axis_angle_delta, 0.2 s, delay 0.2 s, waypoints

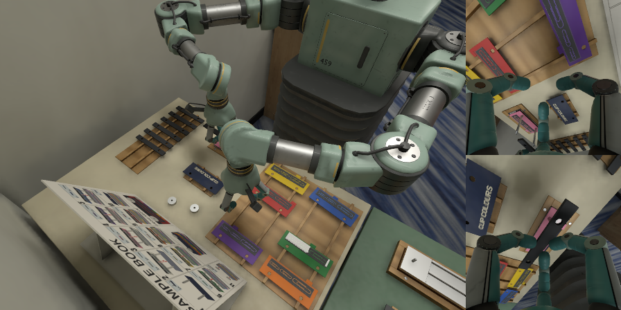R 388 -205 86, -11 -1 -99, -99 -4 11, 20, tips 0 -20 132, 14 10 132, -14 10 131. L 527 -14 84, -5 0 -100, 100 4 -6, 44, tips 0 30 133, 26 -15 133, -26 -15 132. Base. Camera 820 204 708, -49 -41 -77, -65 76 1

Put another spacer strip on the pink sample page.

right position: -1.8 2.1 -0.9; rotation: 0.53 0.85 -0.01 0.3; gripper: 0.5; thumb: 0.0 0.4 -0.2; index: -0.2 -0.2 -0.1; middle: 0.2 -0.2 -0.1
left position: 4.4 4.0 -0.9; rotation: 0.03 -1.00 0.08 1.5; gripper: 4.5; thumb: 0.0 0.0 0.1; index: -0.1 0.0 0.0; middle: 0.0 0.0 0.0
base: 0.0 0.1 0.0
